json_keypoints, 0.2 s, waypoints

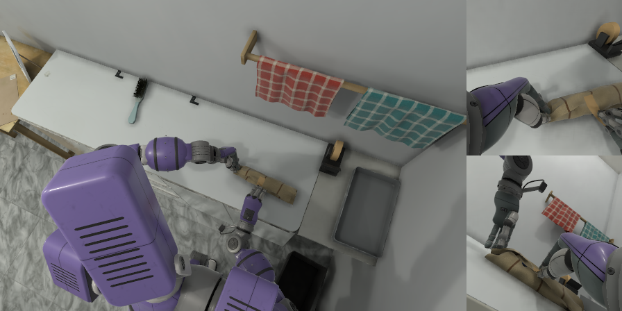R 415 -74 843, 87 -1 -49, 49 -1 87, 0, tips 14 39 126, 17 51 125, 4 46 125, -13 47 122. L 462 36 838, -29 -42 -86, -95 1 31, 0, tips 15 -40 124, 21 -54 127, 4 -53 125, -13 -54 122. Base. Camera 144 -190 1965, 30 21 -93, 39 -92 -8
{"right": {"points": [310.3, -73.0, 901.4, 410.0, -74.0, 833.8, 419.8, -74.2, 851.3], "thumb": [13.9, 39.4, 126.1], "index": [16.9, 50.7, 125.4], "middle": [4.0, 45.9, 125.0], "ring": [-12.8, 47.2, 122.0]}, "left": {"points": [496.0, 86.5, 941.6, 452.1, 36.1, 841.4, 471.1, 35.9, 835.2], "thumb": [14.6, -39.7, 124.1], "index": [20.9, -53.7, 126.5], "middle": [4.1, -53.3, 125.0], "ring": [-12.8, -53.7, 121.8]}, "base": [0.0, 0.0, 0.000]}

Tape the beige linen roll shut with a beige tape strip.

{"right": {"points": [315.9, -73.7, 909.5, 409.8, -74.8, 834.1, 421.0, -74.9, 850.7], "thumb": [16.9, 65.8, 115.9], "index": [19.6, 36.2, 119.1], "middle": [4.7, 40.3, 121.9]}, "left": {"points": [493.1, 86.8, 942.9, 439.5, 36.8, 845.6, 479.6, 36.2, 832.9], "thumb": [15.6, -27.7, 124.1], "index": [21.0, -66.7, 124.5], "middle": [4.1, -65.3, 125.0], "ring": [-11.8, -61.7, 120.8]}}
